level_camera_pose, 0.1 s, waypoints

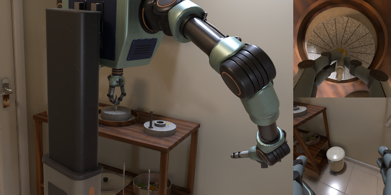R 400 502 1168, 11 47 88, 99 -7 -9, 126, tips 0 -75 146, 12 74 147, -12 74 147. L -134 532 1876, 0 100 0, 81 0 58, 2, tips 0 10 145, 12 -8 145, -12 -10 146. Base. Camera 1490, 1 26 97, 100 -5 0
R600626542511547588599493491126t500500500i500500500m500500500 L466633719500600500581500558002t500500500i500500500m500500500 B500500500

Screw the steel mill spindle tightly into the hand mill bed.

R600625542511546588599493491126 L466633719500600500597500474000t500487494i500508497m500511496
